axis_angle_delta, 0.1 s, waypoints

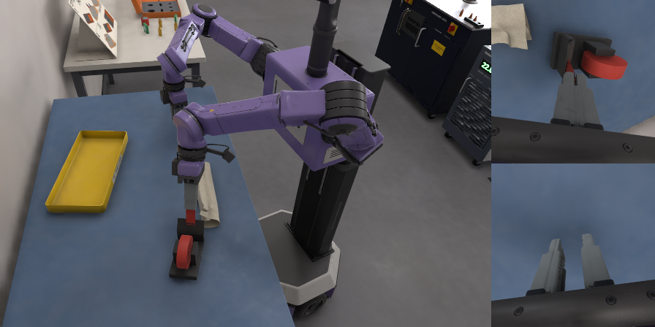R 422 -226 92, 0 0 -100, 0 100 0, 24. L 534 184 136, 21 33 -92, 49 78 39, 2. Base. Camera 727 767 844, -37 -63 -68, -88 47 5

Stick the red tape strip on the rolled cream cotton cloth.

right position: -0.2 0.0 0.1; rotation: -0.21 0.79 0.57 0.2
left position: -0.8 -1.1 3.4; rotation: 0.23 0.09 -0.97 0.7; gripper: 0.0
base: 0.0 0.0 0.0
